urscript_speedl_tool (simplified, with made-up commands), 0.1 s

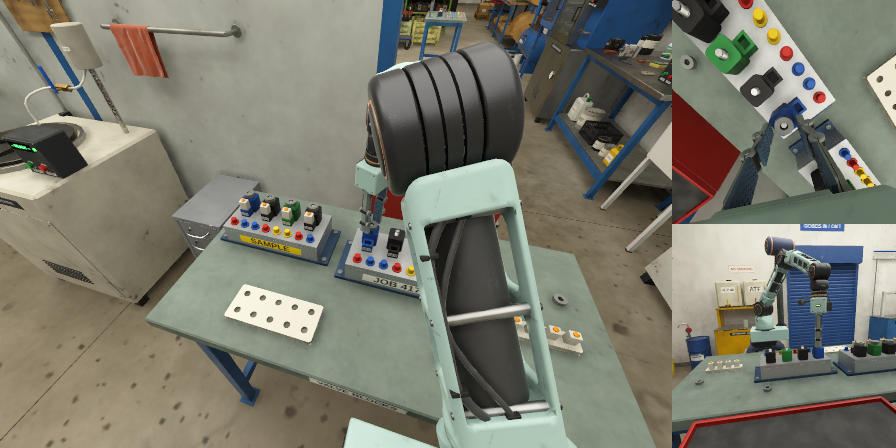R 95 493 528, 0 100 0, -67 0 -75, 41. Base. Head 17 44. Camera 640, 0 69 72, 100 0 0

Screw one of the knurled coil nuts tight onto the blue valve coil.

speedl(in_tool([0.002, -0.004, 0.000, -0.03, 0.03, -2.09]), a=5)
rq_move(179)
set_base([0.000, 0.000, 0.00])
set_head([0.00, 0.00])
